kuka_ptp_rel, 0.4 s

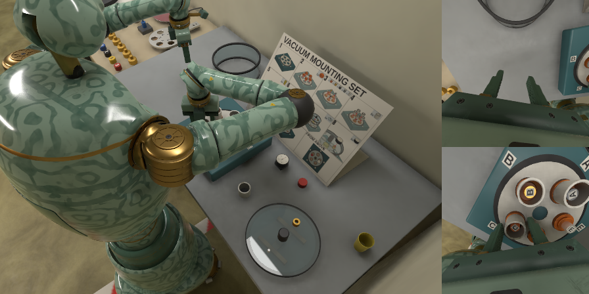R joints 91 31 -96 129 -135 105 35, 341 -91 84, 1 0 -100, 51 -86 0, 50. L joints 86 25 -69 89 127 -133 66, 530 120 166, 1 0 -100, -69 -72 -1, 50. Torso joints 297. Base. Camera -126 -537 842, 45 37 -81, 57 -82 -6

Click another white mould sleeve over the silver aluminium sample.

R: PTP_REL {A1 4.11, A2 -0.46, A3 2.89, A4 -1.43, A5 5.29, A6 2.19, A7 -4.29}
